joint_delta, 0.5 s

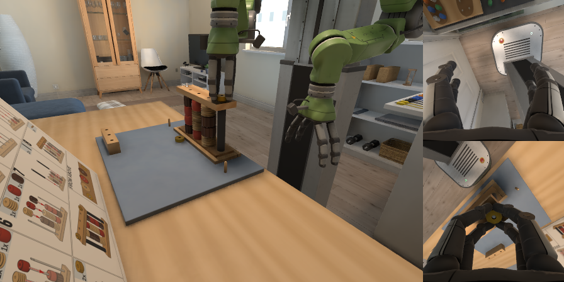R joints -45 -15 58 72 116 153 112, 357 75 961, 0 0 -100, 66 75 0, 0, tips 18 -9 147, 18 6 146, -18 10 147, -18 -5 146. L joints -2 -45 -10 138 30 -99 108, 141 197 808, 0 0 -100, -26 -97 0, 126, tips 18 74 147, 18 -74 147, -18 -74 147, -18 74 147. Torso joints 793. Base. Camera 665 528 1095, -47 -77 -43, -85 52 0

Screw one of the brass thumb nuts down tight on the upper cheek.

R500489527478511486541500t500502499i500502501m500497499r500498501 L499500499503501498502500 T499
